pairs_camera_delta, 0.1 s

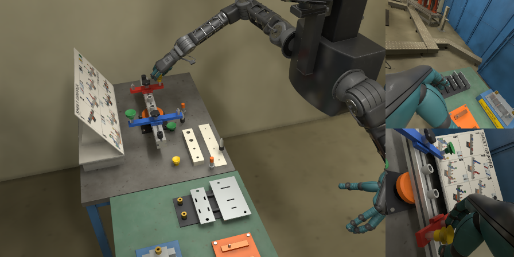R -172 -271 1866, -38 41 83, -72 43 -54, 42, tips 15 18 124, 23 75 125, 6 76 125, -10 40 65. L 414 208 967, -74 36 57, 5 -81 58, 96, tips 15 12 123, 21 -106 124, 4 -106 125, -13 -107 122. Base. Camera 1202, -3 -76 -65

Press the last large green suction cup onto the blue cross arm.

R: position x=+3 y=-8 z=-12 rotation rx=+0.0 ry=-0.9 rz=-0.8 grip=+20 thumb thumb_x=+0 thumb_y=-12 thumb_z=+0 index index_x=+0 index_y=+11 index_z=+0 middle middle_x=+0 middle_y=+11 middle_z=+0 ring ring_x=+0 ring_y=+0 ring_z=-1 | base forward=+0 left=+0 turn_left=+0.0
